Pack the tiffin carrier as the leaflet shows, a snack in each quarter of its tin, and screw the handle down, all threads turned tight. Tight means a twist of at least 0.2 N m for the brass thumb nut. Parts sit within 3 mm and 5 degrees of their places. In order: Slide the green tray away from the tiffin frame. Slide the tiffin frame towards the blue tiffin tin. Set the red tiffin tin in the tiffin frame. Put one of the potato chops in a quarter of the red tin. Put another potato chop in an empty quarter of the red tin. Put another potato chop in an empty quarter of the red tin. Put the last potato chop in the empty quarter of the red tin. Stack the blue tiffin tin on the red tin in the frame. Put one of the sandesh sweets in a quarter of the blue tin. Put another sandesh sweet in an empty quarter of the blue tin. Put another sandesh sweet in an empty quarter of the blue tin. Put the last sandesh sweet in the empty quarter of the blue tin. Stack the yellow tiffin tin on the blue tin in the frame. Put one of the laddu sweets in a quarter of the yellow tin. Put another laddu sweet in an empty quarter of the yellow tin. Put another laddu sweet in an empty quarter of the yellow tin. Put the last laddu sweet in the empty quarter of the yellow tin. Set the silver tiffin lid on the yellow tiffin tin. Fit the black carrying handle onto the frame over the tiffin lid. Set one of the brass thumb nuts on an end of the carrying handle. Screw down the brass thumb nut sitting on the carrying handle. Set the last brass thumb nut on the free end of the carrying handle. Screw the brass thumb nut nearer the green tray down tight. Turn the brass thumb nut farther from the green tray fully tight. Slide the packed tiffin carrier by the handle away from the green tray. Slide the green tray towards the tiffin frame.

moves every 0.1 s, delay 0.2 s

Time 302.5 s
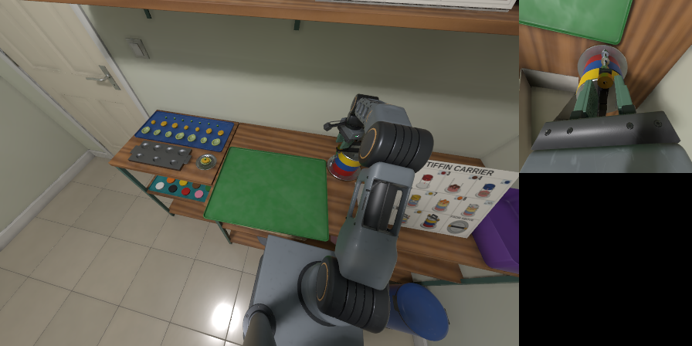C556 R591642390500600500470500595029e567564313 E514555

R500513500500498500500
R500507500
hold
hold
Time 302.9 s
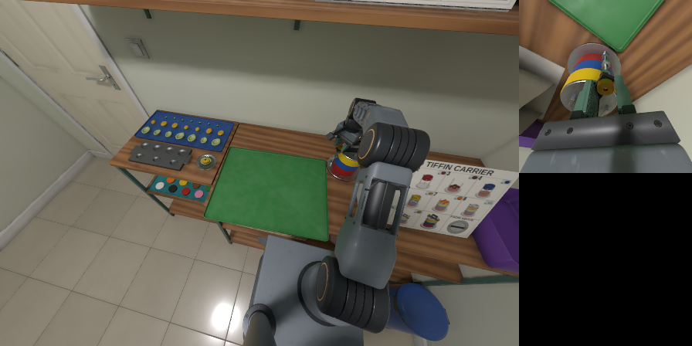C556 R591646390500600500443500582029e567565314 E514555

R500500500
hold
R500500500500500500492
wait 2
R500500500500523500500
R500500500500546500500
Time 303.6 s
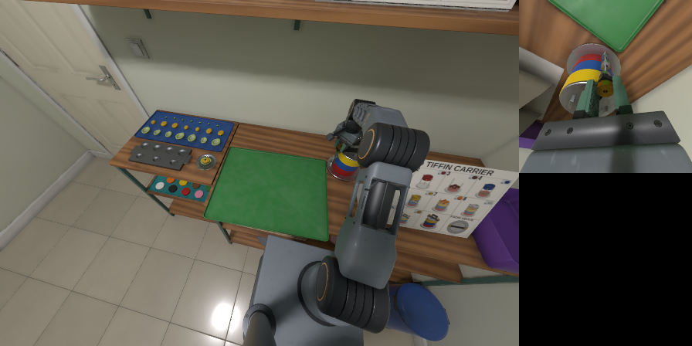C556 R591647390500600500443500582024e567565314 E514555

R500500500500556500500
R500500500501556501500
R500500500501557501500
R500500500501554500500
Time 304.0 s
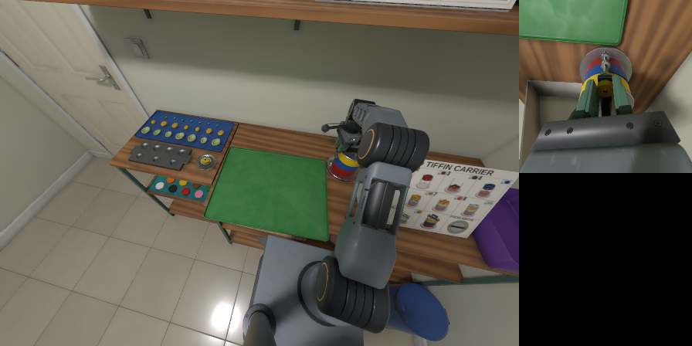C556 R591647390500600500503500600024e567566314 E514555

R500500501500541500500
R500500501500527500500
R500500501501520500500
R500500501501519500500
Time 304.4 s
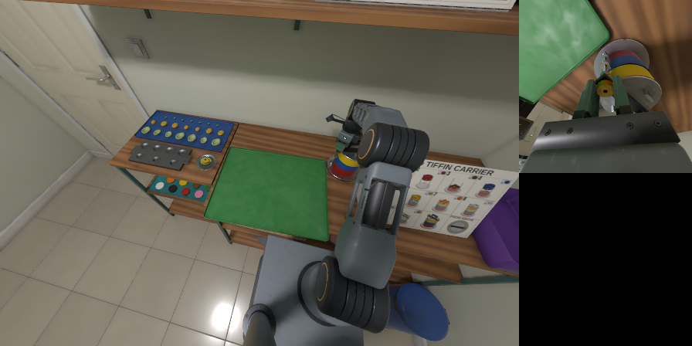C556 R591647390500600500565500576024e567566314 E514555

R500500501501519500500
R500500501500521500500
R500500501501533500500
R500500501501547501500
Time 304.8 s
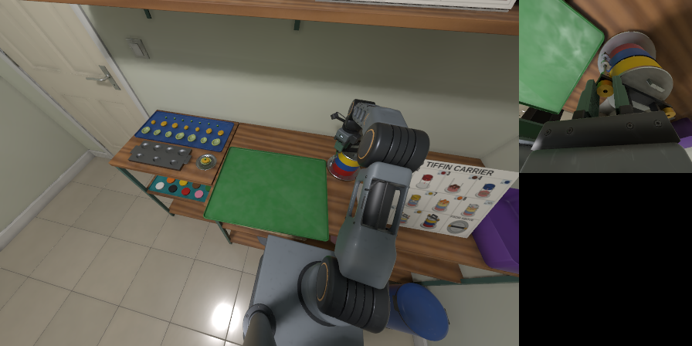C556 R591647390500600500584500554024e567565314 E514555

R500500501501555501500
R501500501501557500500
R501500501500556500500
R501500501501556501500
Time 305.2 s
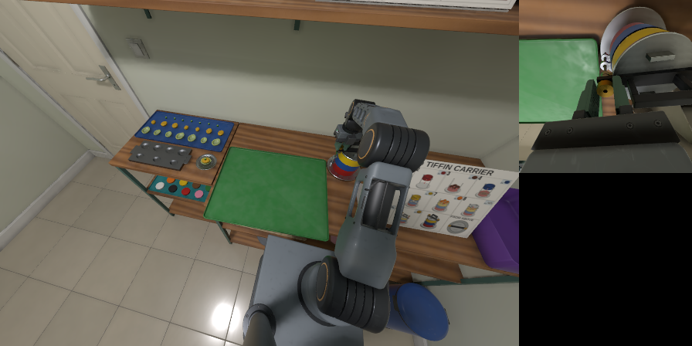C556 R591647390500600500599500488024e567565314 E514555

R501500501501557501500
R501500501501557500500
R501500501501557500500
R501500501501556500500
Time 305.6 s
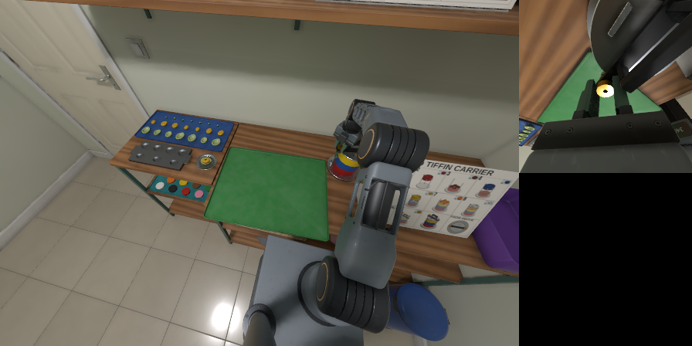C556 R591647390500600500558500418024e567566314 E514555

R501500501501556501500
R501500501501556501500
R501501500501557500500
R501501500501557500500
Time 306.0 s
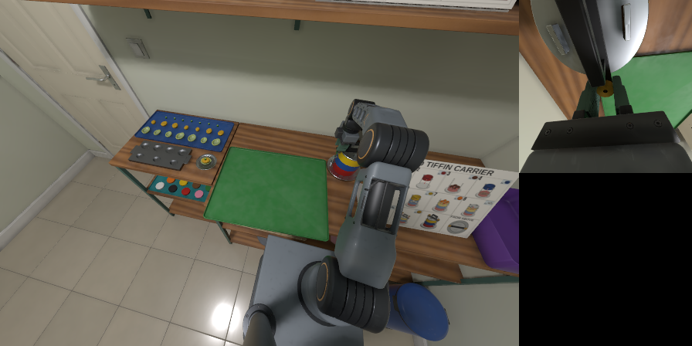C556 R591647390500600499479499402024e567566314 E514555

R501501500501557500500
R501501500501554500500
R501501500500541500500
R501501500500527500500
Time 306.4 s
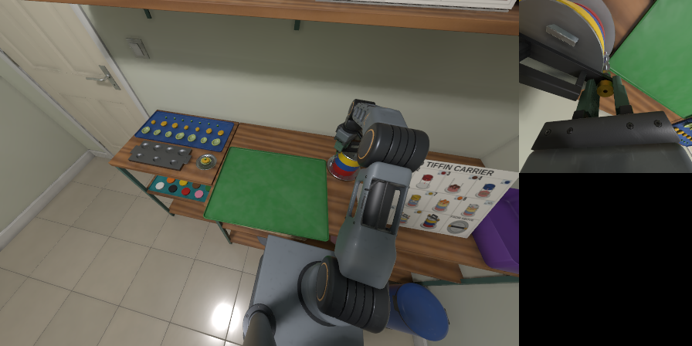C556 R591647390500600500414500449024e567566314 E514555

R501501500500520500500
R501501500500519500500
R501501500500519500500
R501501500500517500510
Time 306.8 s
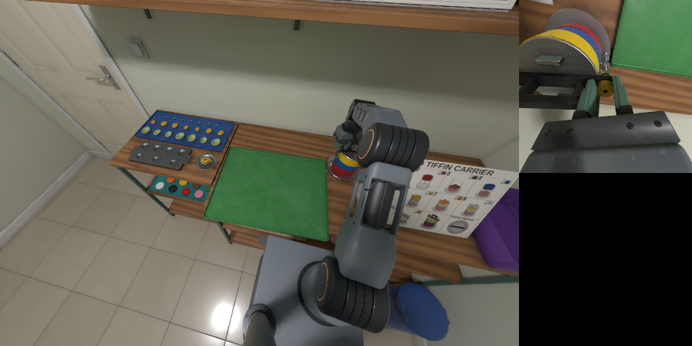C556 R591647390500600500401500488024e567566314 E514555

R501501500500511500506
hold
R500500500
hold
